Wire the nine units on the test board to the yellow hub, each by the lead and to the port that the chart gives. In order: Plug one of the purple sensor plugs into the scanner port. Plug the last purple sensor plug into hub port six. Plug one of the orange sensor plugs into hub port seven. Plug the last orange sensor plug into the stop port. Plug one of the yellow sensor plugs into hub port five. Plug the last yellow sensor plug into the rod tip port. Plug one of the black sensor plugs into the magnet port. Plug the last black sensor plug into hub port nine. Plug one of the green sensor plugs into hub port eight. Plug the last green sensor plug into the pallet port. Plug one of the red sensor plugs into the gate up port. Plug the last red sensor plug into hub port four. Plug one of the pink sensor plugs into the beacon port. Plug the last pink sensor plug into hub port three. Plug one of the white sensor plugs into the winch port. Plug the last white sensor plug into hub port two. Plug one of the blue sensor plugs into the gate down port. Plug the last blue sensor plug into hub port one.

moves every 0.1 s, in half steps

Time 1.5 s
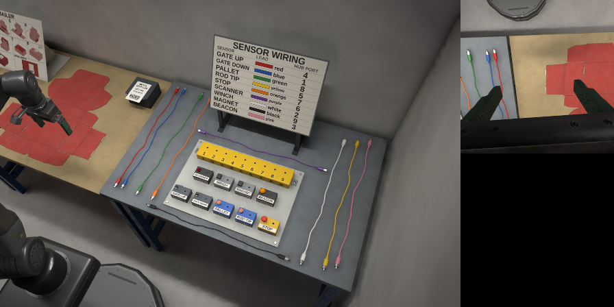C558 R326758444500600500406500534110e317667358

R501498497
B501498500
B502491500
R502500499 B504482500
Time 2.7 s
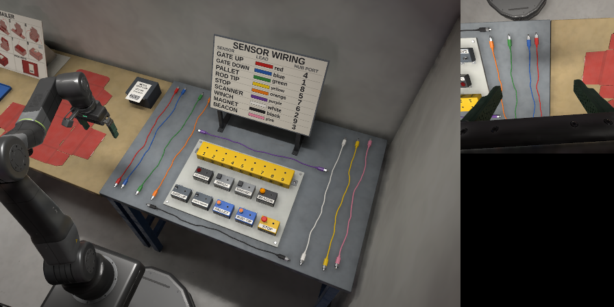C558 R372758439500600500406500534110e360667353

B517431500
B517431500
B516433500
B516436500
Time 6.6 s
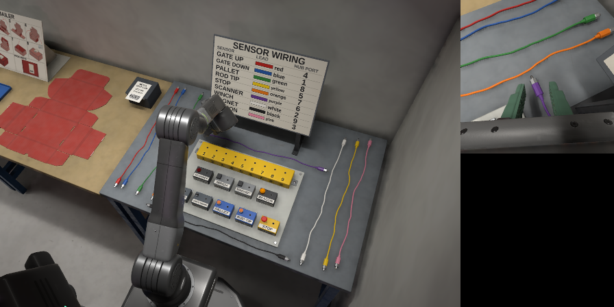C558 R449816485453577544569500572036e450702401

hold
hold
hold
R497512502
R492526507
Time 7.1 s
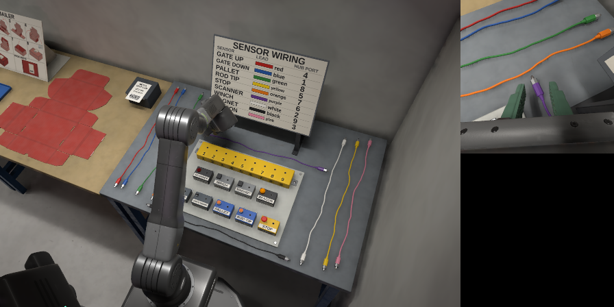C558 R449816485453577544569500572036e450703401

R490536510
R490534510
R493526504
R498516501
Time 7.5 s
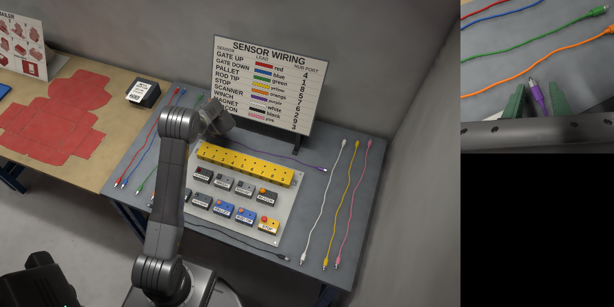C558 R447824487453577544569500573036e450708405

R501508497
hold
hold
R502498499500500500464
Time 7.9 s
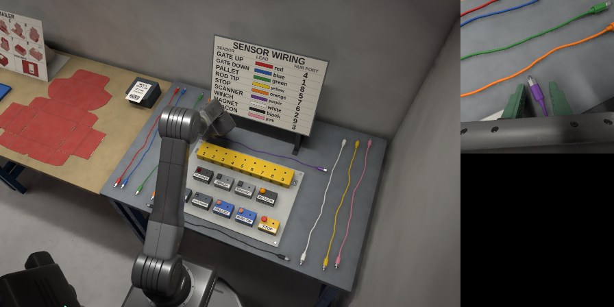C558 R447826487453577544569500572036e450708405

hold
hold
R499498498
hold
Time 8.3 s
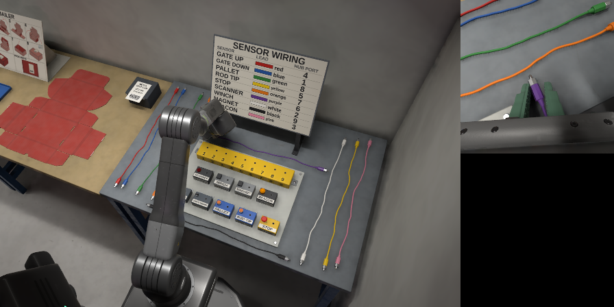C558 R447825487453577544569500573014e450708405

hold
R499500498
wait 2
R495478487
R492454473499500498500
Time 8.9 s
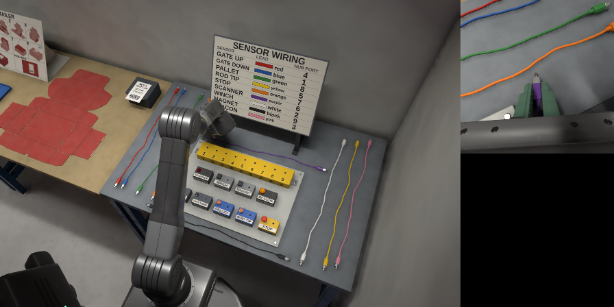C558 R447824487453577544569500572013e450707404

R497422445490492490500
R505404419478482478500
R515402400463472459500
R524414391451462440500
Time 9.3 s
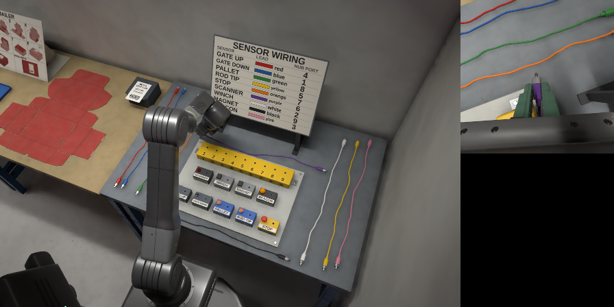C558 R447809474459585532563500578013e443691391

R527434384445458425500
R524450379443460415500
R517472378447470404500
R513494383453480398500
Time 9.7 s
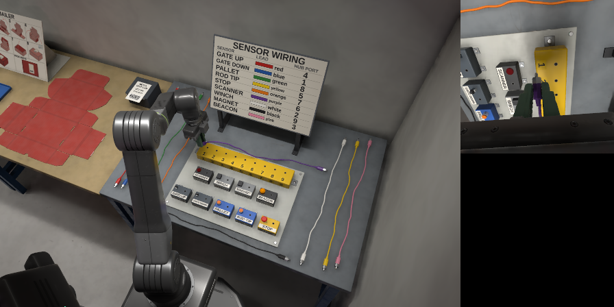C558 R452796450509599490540506592013e428683382

R512524402464492403500
R511546425477500414500
R509556454490502444500
R504552479496500477500
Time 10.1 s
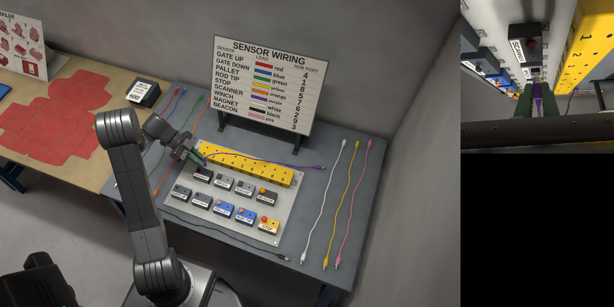C558 R455802431566569471538502592013e414692392

R504532491
hold
hold
hold
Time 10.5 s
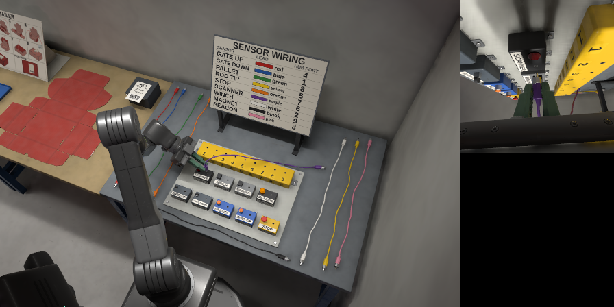C558 R455808430569566471538500592013e413695394

R499506498
R500514500
R500516500
R501514497502502499500
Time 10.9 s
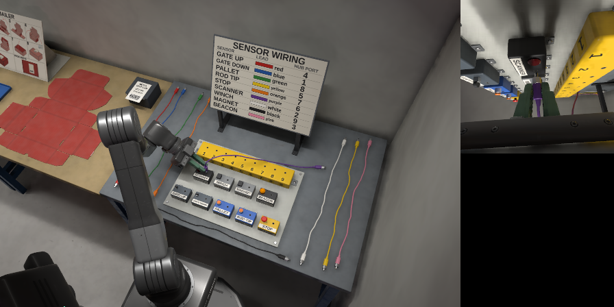C558 R455810430569566471538500592013e412696396

R501514497
R501518497
R501520497
R501520497
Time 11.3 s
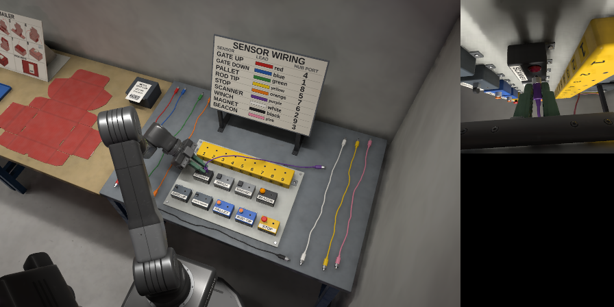C558 R455813430570565471539499592013e412698398

hold
R502508499
R502502499
R502496499
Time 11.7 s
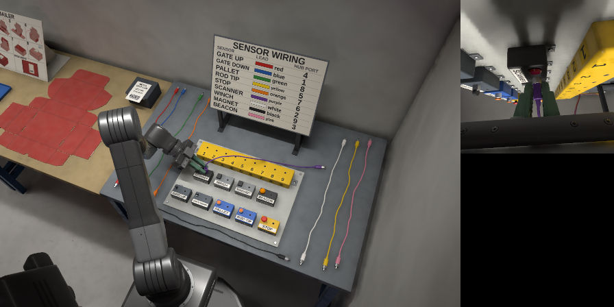C558 R455814430570565470539500592013e412699398

hold
hold
hold
R501496497500498500510
hold
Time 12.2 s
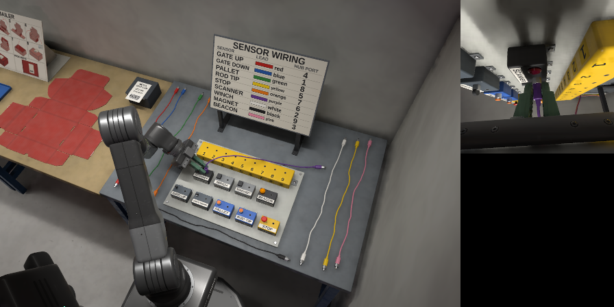C558 R455813430569566471539500592013e412698398

hold
hold
R491486505
R474462515
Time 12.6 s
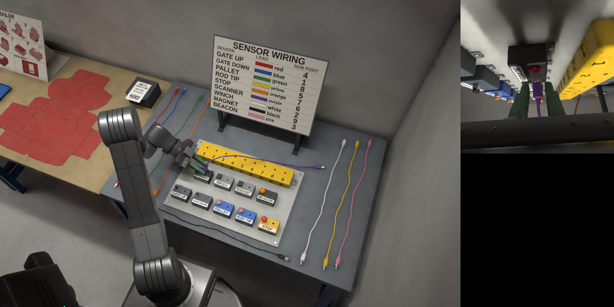C558 R455813430570566471539500592023e412697397

R474432528494494501500
R490406540484482504500
R526400543465464508500
R563410536447446511500
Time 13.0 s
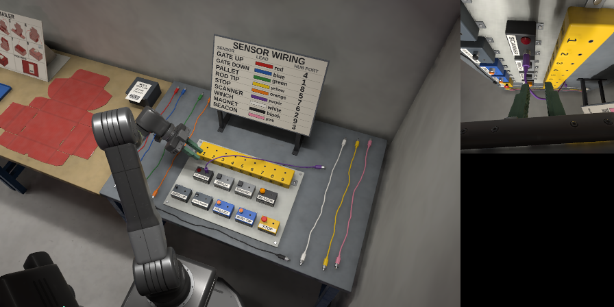C558 R453795438572564473525513596023e413691391

R593432524433434512500
R608454513426430511500
R616476502423430510503
R624494493422432511500
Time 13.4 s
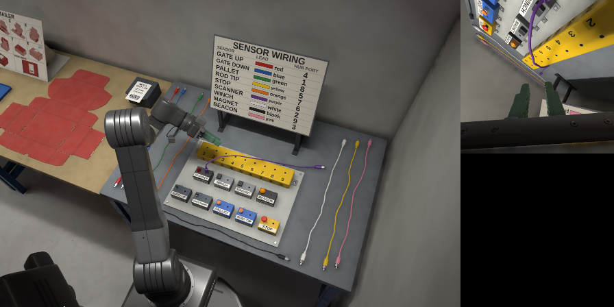C558 R474784442578558478477560576023e423688389

R632508486422434511500
R633518481421436510500
R632528479422438511504
R630536478422442511500
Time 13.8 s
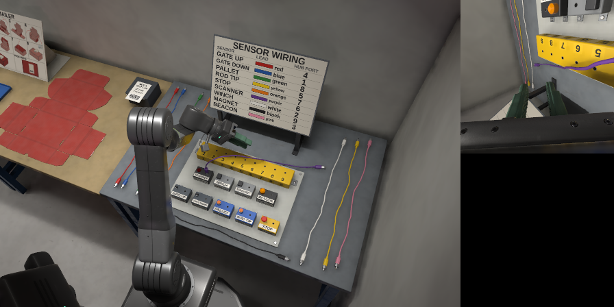C558 R502787439583553483448584514027e438689390

R629540477423442513500
R627544478423440513500
R625546478421438514500
R623550482418438513500
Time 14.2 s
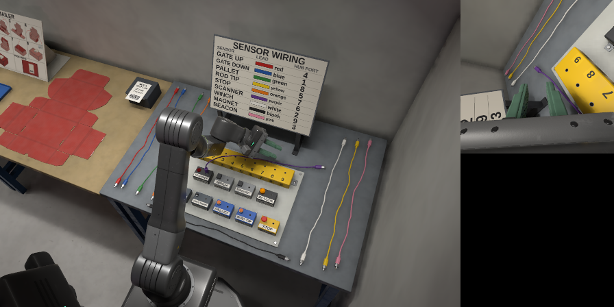C558 R529796435584553488450567445027e456694391

R619552489420436512500
R618554494421436514500
R612556500429442512500
R602558507443452509500
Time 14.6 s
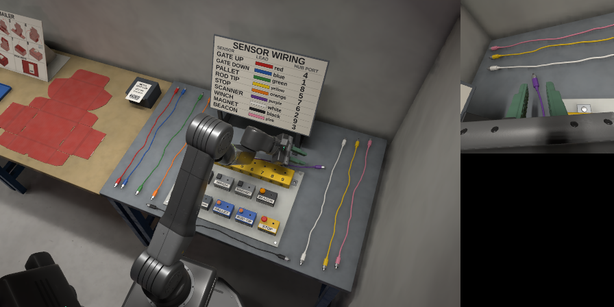C558 R554807434583556494481518404027e474703391

R579552511462468505500
R551538513483484503500
R524522510496494500500
R508510502500498500500
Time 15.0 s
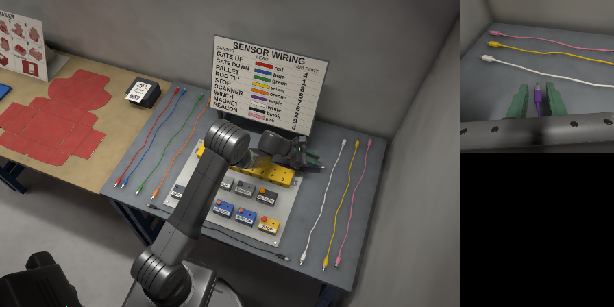C558 R566815437582557496495500400027e483712392

R500502500
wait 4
R497498499
hold
R497498499
hold
hold
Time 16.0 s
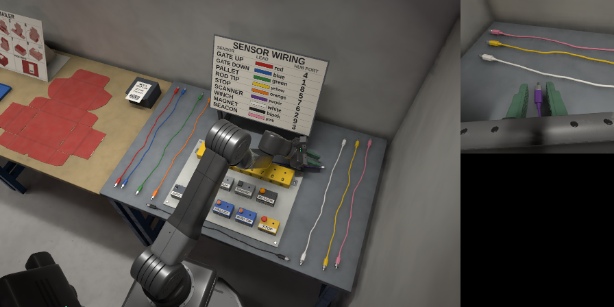C558 R567816437582557497496500400027e484713393

R502512499500500500503
R504526500
R506534499
R506534499
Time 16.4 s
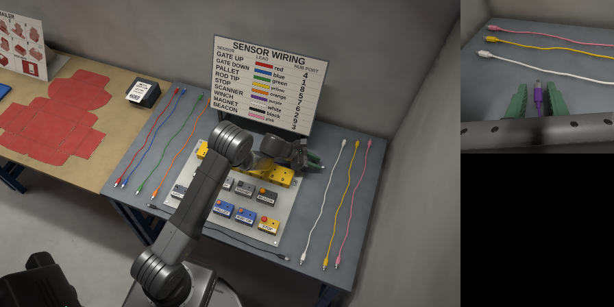C558 R568821437582558496495500400030e486716394

R502528499
R500518500
R497506499
hold
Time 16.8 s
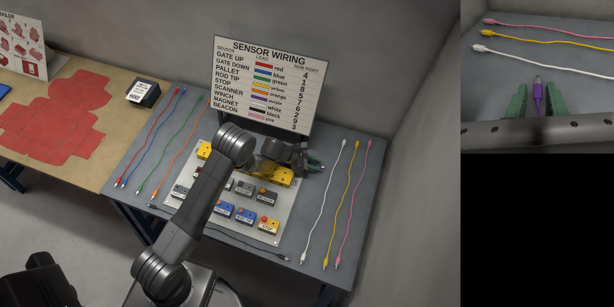C558 R568825437582558496496500400030e487720395

hold
R497498499500500500470
hold
hold
hold
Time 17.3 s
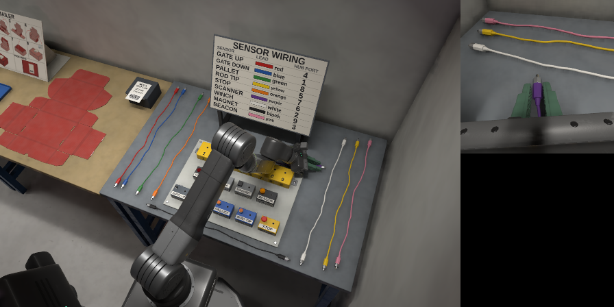C558 R568825437582558496496500400013e487720395

hold
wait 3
R494480497
R484460493
R465430490498504505500
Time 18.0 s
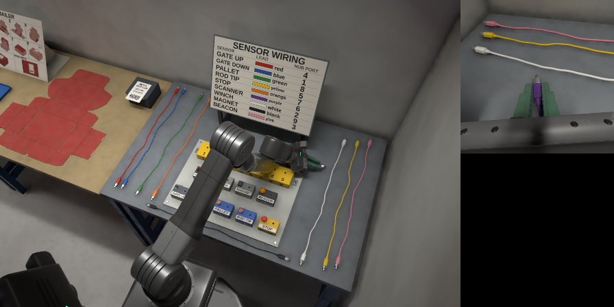C558 R567822437582558497496500400013e486716394

R449412490495508512500
R431404490494512522500
R420410492494516531500
R409420493494518542500
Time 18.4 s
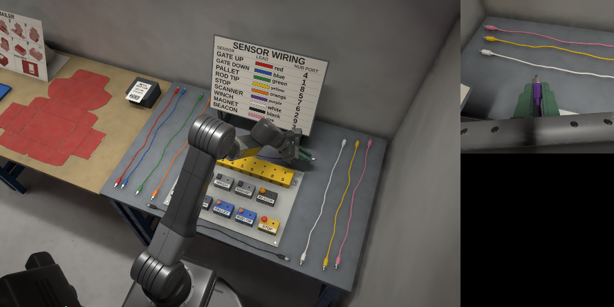C558 R554803435572568489488496401013e472700389

R401432495494518551500
R394444499494518563500
R392456503494514576500
R394474506499506590500
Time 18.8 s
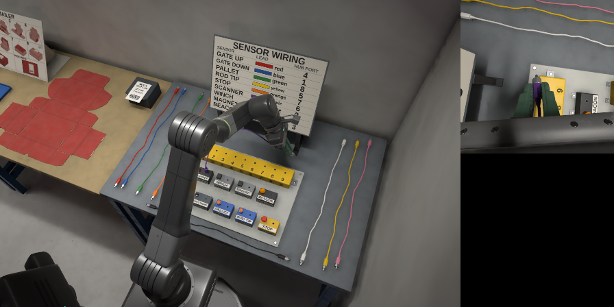C558 R533791434535591479481485403013e463692385

R398488511505498600500
R406506511513486602500
R415522511523478599500
R425546509527478581500
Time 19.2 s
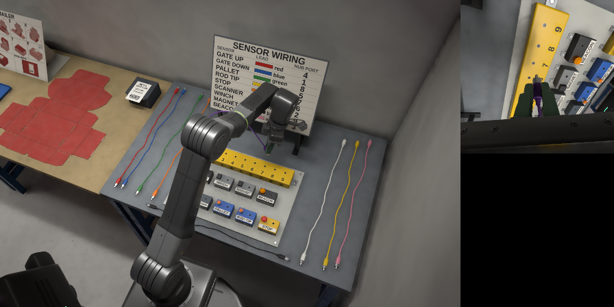C558 R513793437468594486501486401013e472697385

R439564509525482562500
R458566507516488537500
R480552502509496516500
R492528498
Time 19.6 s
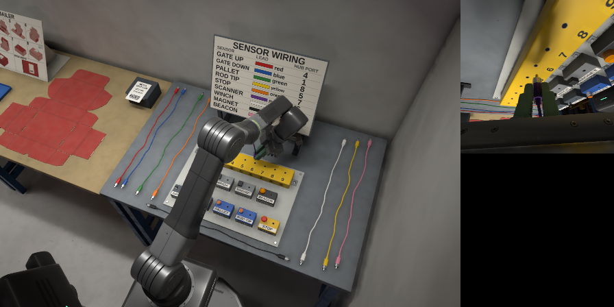C558 R505804438443582492513499401013e480706389

R496510497
hold
hold
hold
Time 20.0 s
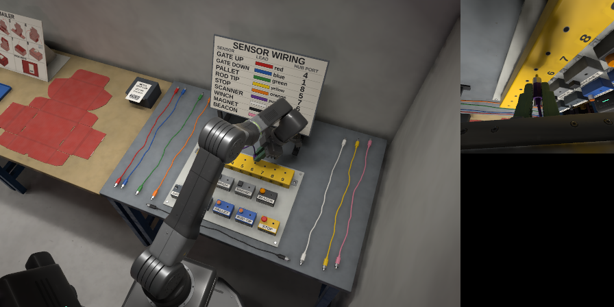C558 R504807438443582493512500401013e480707390

hold
R499504498
R497510499
R497514499
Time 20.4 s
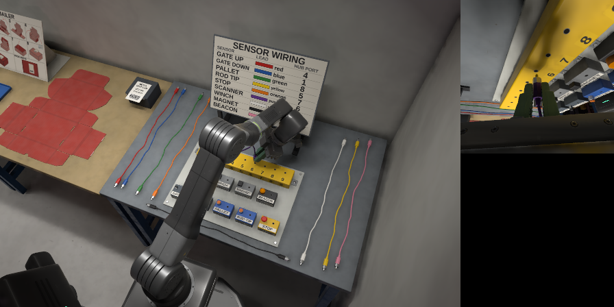C558 R504808438443582493512500401013e480707390

R497516499
R499516498
R499518498
R499520498
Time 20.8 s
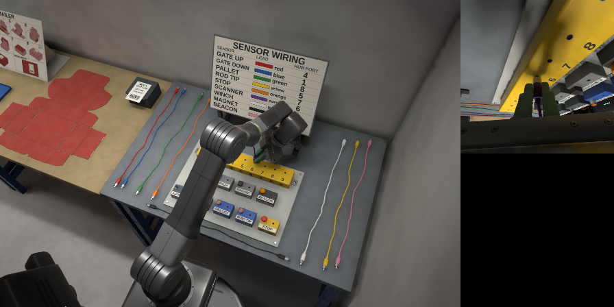C558 R504811438442581493512501401013e481709391

R499522498
hold
R499510498
R499504498
